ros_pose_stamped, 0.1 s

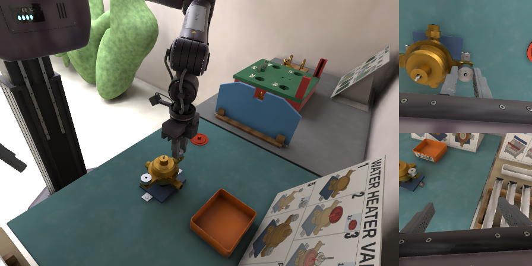R 386 -270 193, 74 30 -60, 42 -91 5, 110. L 493 118 88, 0 0 -100, -5 100 0, 25. Base. Camera 799 -279 548, -42 68 -61, 80 59 11
right_pose: {position: {x: 0.3858, y: -0.2703, z: 0.1934}, orientation: {x: -0.872, y: -0.204, z: -0.439, w: 0.071}}
right_gripper: {position: 0.1100}
left_pose: {position: {x: 0.4928, y: 0.1184, z: 0.0881}, orientation: {x: -0.027, y: 1.000, z: -0.002, w: 0.001}}
left_gripper: {position: 0.0251}
base: {forward: 0.0000, left: 0.0000, turn_left: 0.000}

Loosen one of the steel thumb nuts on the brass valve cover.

right_pose: {position: {x: 0.3854, y: -0.2703, z: 0.1935}, orientation: {x: -0.872, y: -0.204, z: -0.439, w: 0.071}}
left_pose: {position: {x: 0.4915, y: 0.1199, z: 0.0874}, orientation: {x: -0.031, y: 1.000, z: -0.001, w: 0.001}}
left_gripper: {position: 0.0401}
base: {forward: -0.0001, left: -0.0001, turn_left: 0.000}
